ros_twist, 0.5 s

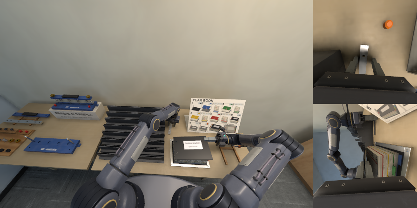R 420 -324 899, 1 99 -15, 0 -15 -99, 3. L 604 -105 793, 0 0 -100, -20 -98 0, 42. Base. Camera 56 1 1594, 71 4 -70, 5 -100 0

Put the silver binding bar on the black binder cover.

right_twist: {linear: {x: 0.000, y: -0.001, z: 0.001}, angular: {x: -0.01, y: 0.00, z: 0.00}}
right_gripper: {position: 0.040}
left_twist: {linear: {x: 0.002, y: 0.000, z: -0.001}, angular: {x: 0.00, y: 0.00, z: 0.00}}
left_gripper: {position: 0.000}
cmd_vel: {linear: {x: 0.000, y: 0.000}, angular: {z: 0.000}}
